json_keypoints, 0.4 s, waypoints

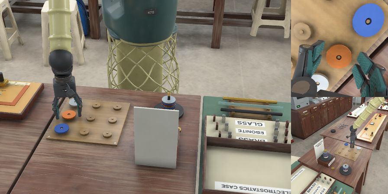R 720 -439 37, 0 0 -100, 0 -100 0, 72. Base. Camera 1991 -374 935, -82 16 -56, 19 98 0
{"arm": {"points": [720.3, -438.2, 157.4, 720.2, -392.4, 37.3, 720.4, -484.7, 37.5]}, "base": [0.0, 0.0, 0.000]}

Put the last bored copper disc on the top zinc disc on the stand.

{"arm": {"points": [719.9, -438.2, 156.4, 720.0, -405.9, 36.3, 720.2, -471.2, 36.5]}}
